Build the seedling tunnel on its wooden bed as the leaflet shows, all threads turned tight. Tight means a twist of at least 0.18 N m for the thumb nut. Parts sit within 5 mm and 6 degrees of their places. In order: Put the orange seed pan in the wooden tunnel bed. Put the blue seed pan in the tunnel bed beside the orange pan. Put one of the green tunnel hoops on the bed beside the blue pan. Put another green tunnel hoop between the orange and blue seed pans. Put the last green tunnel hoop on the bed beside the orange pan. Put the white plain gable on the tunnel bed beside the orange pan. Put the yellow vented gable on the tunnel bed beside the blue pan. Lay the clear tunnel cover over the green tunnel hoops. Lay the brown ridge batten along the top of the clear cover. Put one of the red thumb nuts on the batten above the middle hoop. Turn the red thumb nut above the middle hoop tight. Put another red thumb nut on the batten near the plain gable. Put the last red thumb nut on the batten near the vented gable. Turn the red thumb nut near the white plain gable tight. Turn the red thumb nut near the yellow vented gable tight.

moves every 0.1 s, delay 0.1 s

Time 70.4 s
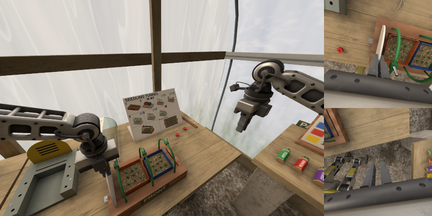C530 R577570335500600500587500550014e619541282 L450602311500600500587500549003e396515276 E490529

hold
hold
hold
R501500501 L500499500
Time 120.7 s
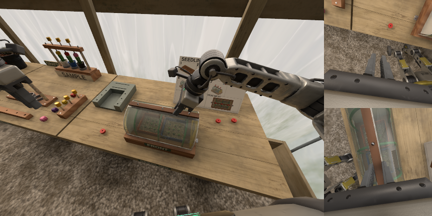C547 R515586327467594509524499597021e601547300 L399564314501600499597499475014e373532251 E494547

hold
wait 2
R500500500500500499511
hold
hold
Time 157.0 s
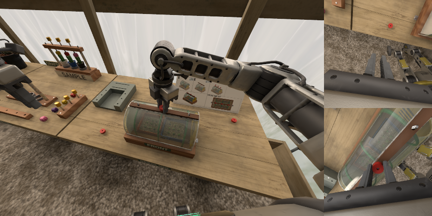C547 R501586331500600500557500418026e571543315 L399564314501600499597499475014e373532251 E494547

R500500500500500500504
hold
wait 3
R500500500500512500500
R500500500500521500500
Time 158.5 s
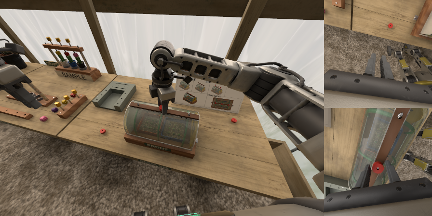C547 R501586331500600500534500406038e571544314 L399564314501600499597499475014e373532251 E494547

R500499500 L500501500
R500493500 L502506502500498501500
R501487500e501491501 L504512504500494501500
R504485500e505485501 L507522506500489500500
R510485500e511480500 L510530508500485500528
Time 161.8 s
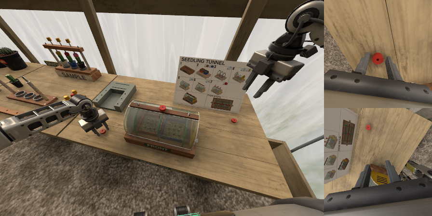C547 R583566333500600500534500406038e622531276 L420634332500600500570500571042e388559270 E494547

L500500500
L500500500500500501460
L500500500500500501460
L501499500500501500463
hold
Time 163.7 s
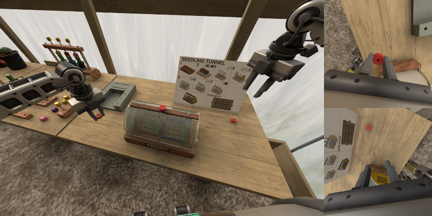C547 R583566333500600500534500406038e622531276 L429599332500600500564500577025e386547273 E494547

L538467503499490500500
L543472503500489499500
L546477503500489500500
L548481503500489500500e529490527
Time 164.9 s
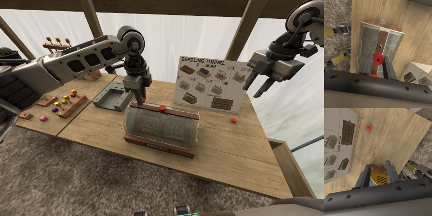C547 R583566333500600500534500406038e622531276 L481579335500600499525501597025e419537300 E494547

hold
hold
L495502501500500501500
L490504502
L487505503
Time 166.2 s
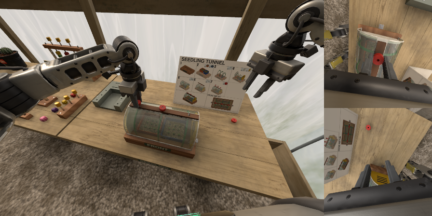C547 R583566333500600500534500406038e622531276 L475585337500600500525500597025e415540298 E494547

hold
hold
R502504501500497500500
R504510503500493500500
R508517505500488500500
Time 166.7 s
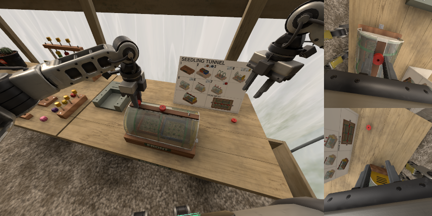C547 R584567334500600500537500407038e623531276 L475585337500600500525500597025e415540298 E494547

R510523507500484500500
R511527507500483500500
R511527508500482500504
R512526508500481500500
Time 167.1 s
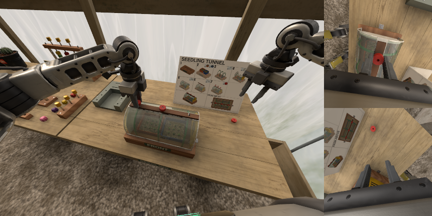C547 R588577336500600500557500418038e623533275 L475585337500600500525500597025e415540298 E494547

R512527508500481500500
R512527508501482500500e500503500
R511527508501482500500e500502500
R511526508501481500500
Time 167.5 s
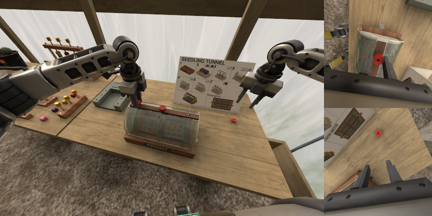C547 R594590341500600500580500440042e623535275 L475585337500600500525500597025e415540298 E494547

R511526508500481500500
R512527508500482499500
R512527508500482499500
R512527507500481500500
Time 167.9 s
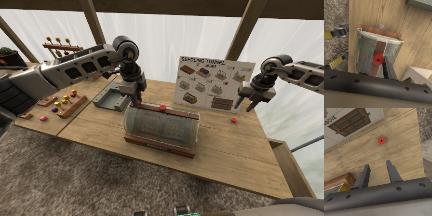C547 R598601344500600500592500461042e622537276 L475585337500600500525500597025e415540298 E494547

R511526508501481500500
R511527508501482500500
R511527508500482500500
R511526508500482500500
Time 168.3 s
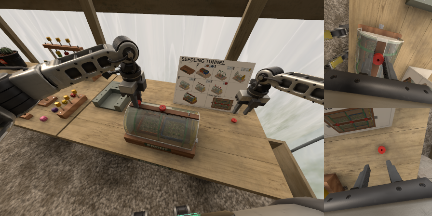C547 R604614348500600500600500492042e620542279 L475585337500600500525500597025e415540298 E494547

R511525507500483500500
R508519505500486500500
R505512503501491500500
R503505502501496500500
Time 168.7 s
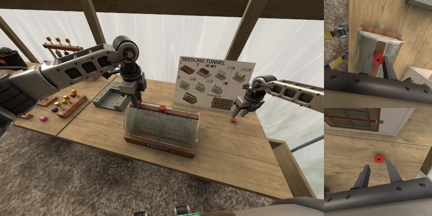C547 R607622350500600499599500511042e618545282 L475585337500600500525500597025e415540298 E494547

hold
R500500500
hold
R500501500
R500506500
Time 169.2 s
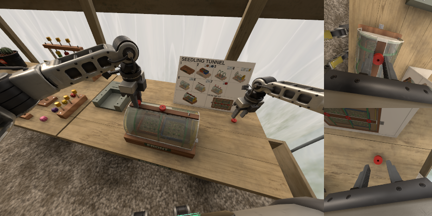C547 R608623350500600500599500513042e617545282 L475585337500600500525500597025e415540298 E494547

R500513500
R500517500500500499500
R500518500
R500517500
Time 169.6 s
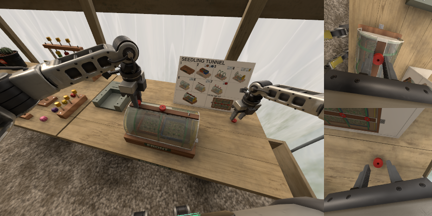C547 R608629350500600500599500513042e616547283 L475585337500600500525500597025e415540298 E494547

R500514500
R500508500
hold
hold
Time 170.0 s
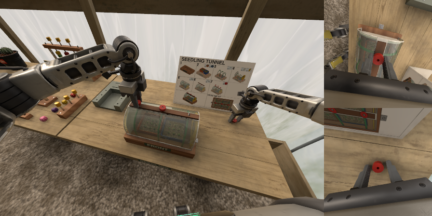C547 R608634350500600500599500513042e615550284 L475585337500600500525500597025e415540298 E494547

R500500500500500500460
R500500500500500500460
R500500500500500500462
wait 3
R500493500
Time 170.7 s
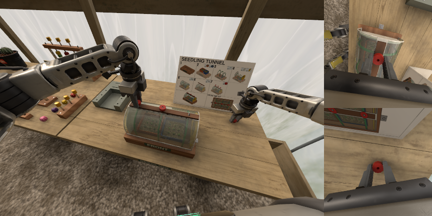C547 R608634350501600500599499513026e615550284 L475585337500600500525500597025e415540298 E494547

R499484500500499500500
R495471499500495500500
R489462497500491500500
R484461495500487500500
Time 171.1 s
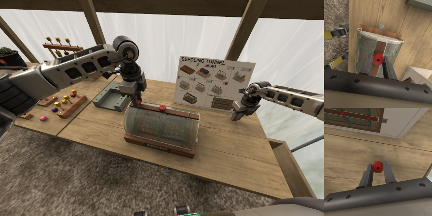C547 R607627350501600500599499516026e617547283 L475585337500600500525500597025e415540298 E494547

R480467494499484500500
R478474494499482500500e503488498
R478478494499481500500
R479480493499481501500
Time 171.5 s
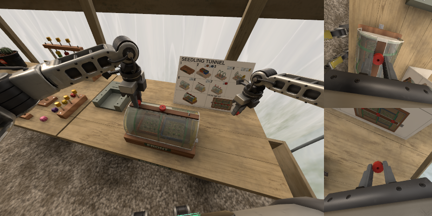C547 R599612348501600500592499538026e619541280 L475585337500600500525500597025e415540298 E494547

R478482493500482501500
R478484494500482500500
R478485494500481500500
R478486495500481500500
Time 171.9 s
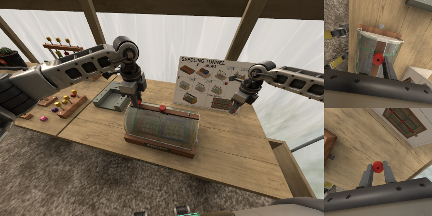C547 R589604345501600500578499563026e620539280 L475585337500600500525500597025e415540298 E494547

R478487494499482500500
R478488494499482500500
R478488494500482500500
R479488493500482500500
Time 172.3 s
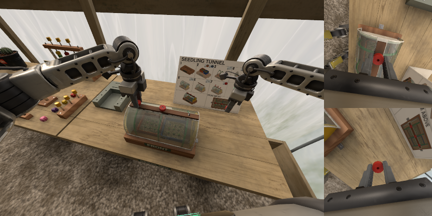C547 R580598342501600500557500582026e619538282 L475585337500600500525500597025e415540298 E494547

R478489494500482501500
R478489494500481501500
R478490494500481500500
R478490494499482500500
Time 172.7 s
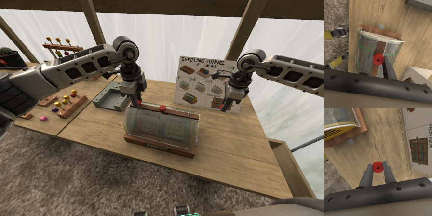C547 R570593339500600500532500595026e617537284 L475585337500600500525500597025e415540298 E494547

R478491494499482500500
R479491494500482500500
R479491493500482500500
R478491494500482500500
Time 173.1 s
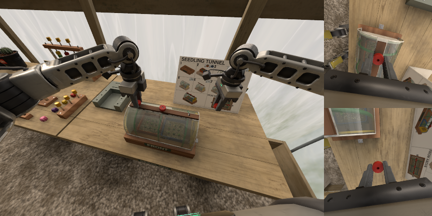C547 R560589336500600500502500600026e613537290 L475585337500600500525500597025e415540298 E494547

R478491494500481500500e491495511
R478491494500481500500e492494510
R479492493500482500500
R478493493499482500500
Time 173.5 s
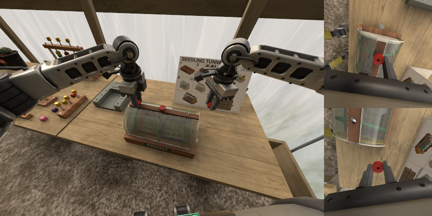C547 R551585334501600500477500597026e610535293 L475585337500600500525500597025e415540298 E494547

R478493494499482501500
R478492494500482500500
R479492494500482500500
R479493494500482500500
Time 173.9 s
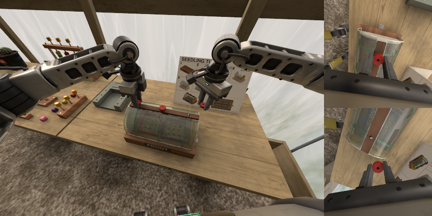C547 R542582331500600500451500587026e605534298 L475585337500600500525500597025e415540298 E494547

R480494494500483500500
R484495495500486500500
R490497497500491501500
R495499499500496501500
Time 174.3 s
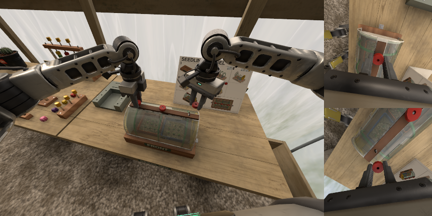C547 R534579329501600500431501572026e600534303 L475585337500600500525500597025e415540298 E494547

hold
hold
hold
R497502496
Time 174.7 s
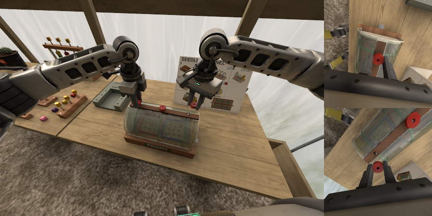C547 R532579328500600500428500570026e599534303 L475585337500600500525500597025e415540298 E494547

R493504492
R491505490
R491506490
R494507493
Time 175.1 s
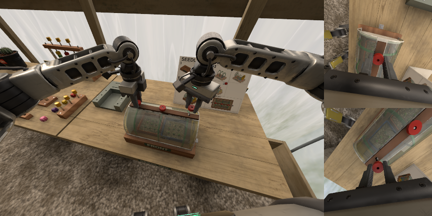C547 R529581325500600500428500570026e598534304 L475585337500600500525500597025e415540298 E494547

R497508497
R499508499
R500508500
R500505500
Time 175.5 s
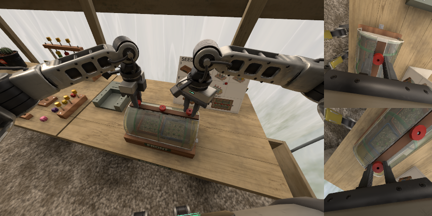C547 R528585324500600500428500570026e597536304 L475585337500600500525500597025e415540298 E494547

hold
hold
R500501500500519500500
R500501500500538500500 L500500500500504500500
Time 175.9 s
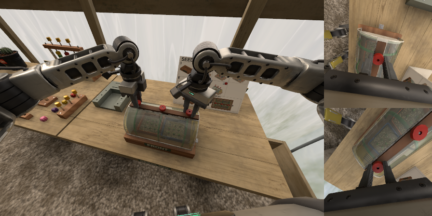C547 R528585324500600500431500572026e597536304 L475585337500600500525500597025e415540298 E494547

R500501500500545500500e500499500 L500500500500524501500
R500501500500546500500 L500500500500545501500
R500501500500547500500 L500500500500555500500
R500501500500547500500 L500500500500557500500
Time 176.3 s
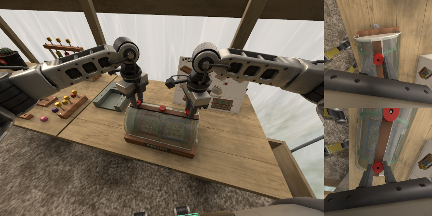C547 R528585324500600500491500600026e597537304 L475586337499600500565500576025e415540298 E494547

R500501500500546500500 L500500500500558501500
R500501500500546500500 L501500500500558501500
R500501500500546500500e501498500 L501500500500557500500
R500501500500546500500 L500500500500557500500
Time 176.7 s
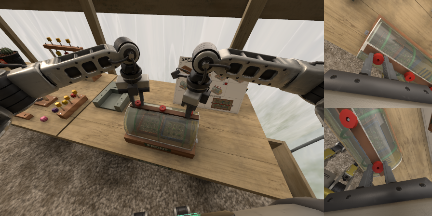C547 R528585324500600500557500582026e597538304 L475585337499600500600501500025e415538299 E494547

R500501500500546500500 L500500500500558500500
R500501500500546500500 L501500500500558500500
R500501500500546500500 L501500499500558500500
R500501500500546500500 L501500499500558500500
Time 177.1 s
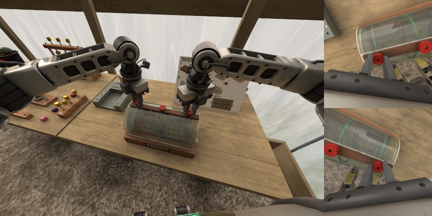C547 R528585324501600500596499528026e597537305 L475585337499600500565501424025e415537299 E494547

R500501500500546500500 L501500499500557500500
R500501500500546500500 L500500499499557500500
R500501500500546500500e500500500 L500500499499558500500
R500501500500546500500 L500501499500558500500
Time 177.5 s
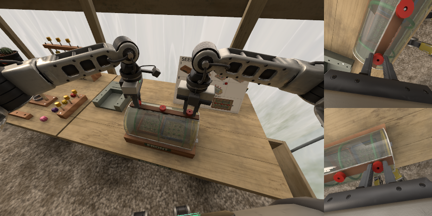C547 R528585324501600500592499460026e597538305 L475585337499600501485500401025e414536298 E494547

R500501500500546500500 L500501499499558500500
R500501500500546500500 L500501499499558500500
R500501500500546500500 L500501500499557500500
R500501500501543500500 L500501499499557500500
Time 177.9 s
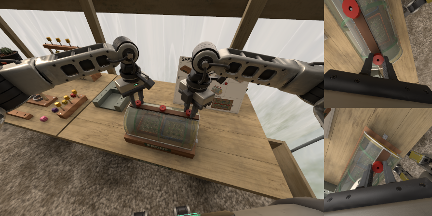C547 R528585324501600500546499411026e597538305 L475585337500600501415500447025e414536298 E494547

R500501500500527500500 L500501499499558501500
R500501500500510500500 L499501499499558501500
L499501500499558500500
L499501500499554500500
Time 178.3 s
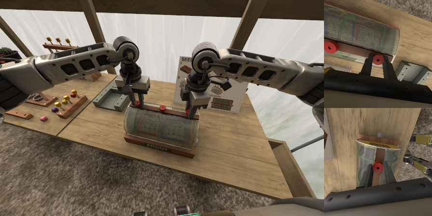C547 R528585324501600500514500401026e597539305 L475585337500600501405499530025e414535298 E494547

L499501500500533501500
L500501499500512501500
hold
hold
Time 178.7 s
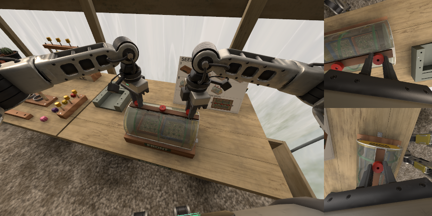C547 R528585324501600500514500401026e597539305 L475585337500600501424499566025e414535298 E494547

R500501500500499500510 L499501500499500500511
hold
hold
hold
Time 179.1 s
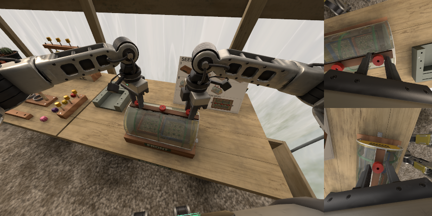C547 R528585324501600500514500401036e597539304 L475586337500600500425500566036e414535298 E494547

L500499500500496500500
L501500500500476500500
L501500500501455500500
L500500500501446500500
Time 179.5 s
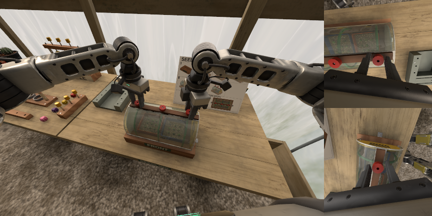C547 R528585324501600500515500401036e597539304 L475585337499600500407499536036e414535298 E494547

R500500500500496500500e501496500 L500500500500444500500
R500500500500477500500 L500500500500443500500
R500500500500456500500 L501500500500444499500
R500500500500446500500 L501500500500444499500
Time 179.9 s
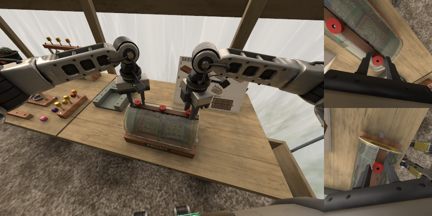C547 R528585324501600500537500407036e597538304 L475585337499600500407499464036e414535298 E494547

R500500500500443500500 L500500500500443500500
R500500500500443500500 L500500500500443500500
R500500500500444500500 L500500500501444500500
R500500500500444500500 L500500500501444500500
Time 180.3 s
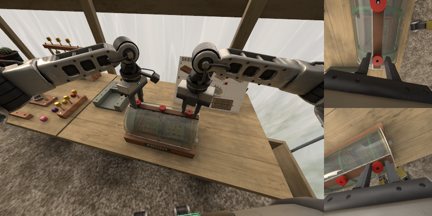C547 R528585324501600500594500466036e597538304 L475585337500600500465500406036e414536298 E494547

R500500500500443500500e500497500 L500500500500444500500
R500500500499443500500 L500500500500443500500
R500500500499444500500 L500500500500443499500
R500500500500444500500 L500500500500444499500
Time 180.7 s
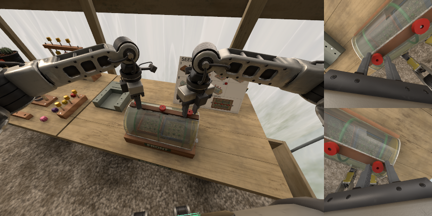C547 R528585324501600500582500557036e597537304 L475585337500600500556500417036e414538298 E494547

R500500500500444500500 L500500501500444500500
R500500500500443500500 L500500501500444500500
R500500500500443500500 L500500500500443500500
R500500500500444500500e500497500 L500500500500443500500
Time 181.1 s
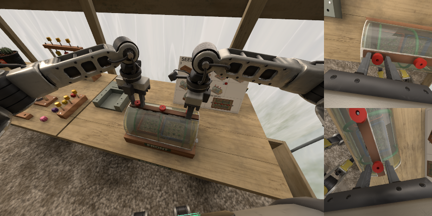C547 R528585324501600500512500599036e597537304 L475585337500600500599500487036e415539298 E494547

R500500500499444500500 L500500500500444500500
R500500500499444500500 L500500500500444500500
R500500500500443500500 L500500500500444500500
R500500500500443500500 L500500499500444500500
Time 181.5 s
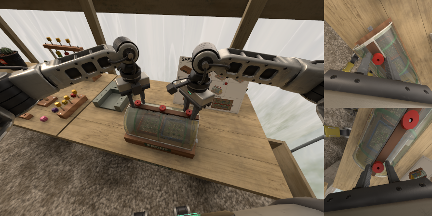C547 R528585324501600500442501582036e597537304 L475585337500600500582500557036e415540298 E494547

R500500500500444500500 L500500499500443500500
R500500500499444500500 L500500500500443500500
R500500500499443500500e500496500 L500501500500448500500e499499500
R500500500500443500500 L500500500500467500500
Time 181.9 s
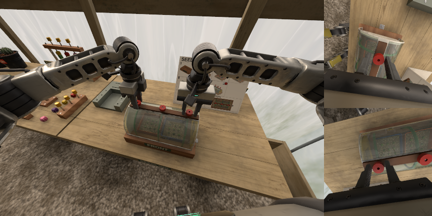C547 R528585324501600500401501510036e597537304 L475585337500600500512500599036e415541298 E494547

R500500500500444500500
R500500500500444500500 L500500500500498500500
R500500500500448500486 L500500500500500500485
R500500500500467500500
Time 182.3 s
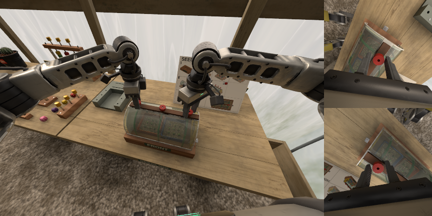C547 R528585324500600500426500433036e597536304 L475585337500600500492500600036e415540298 E494547

R500500500500488500500 L500500500
hold
R500500500500504500500
R500500500500523500495
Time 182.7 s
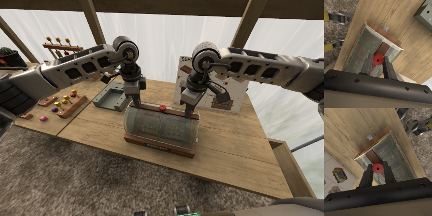C547 R528585324500600500440500420025e597536304 L475585337500600500493500600025e415540298 E494547

R500500500500545500500
R500500500500555500500e500499500
R500501500500556500500 L500500500500504500500
R500501500500556500500 L500500500500524500500
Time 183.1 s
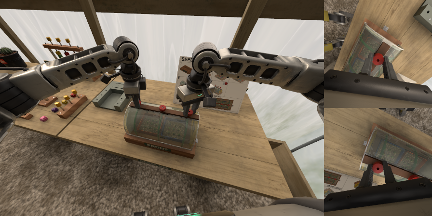C547 R528585324500600500404500473025e597536304 L475585337500600500493500600025e415541298 E494547

R500501500500556500500 L500500500500545500500
R500501500500557500500 L500500500500554500500
R500501500500557500500e501497500 L500500500500556501500
R500501500500556500500 L500500500500557501500
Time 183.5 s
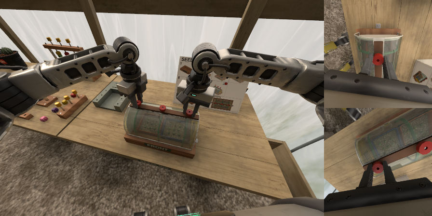C547 R528585324501600500422500563025e597536305 L475585337499600500564500577025e415539298 E494547

R500501500500556500500 L500500500500557500500
R500501500500557500500 L500500500500556500500
R500501500500557500500 L500500500500556500500
R501501500500556500500 L500500500500557500500
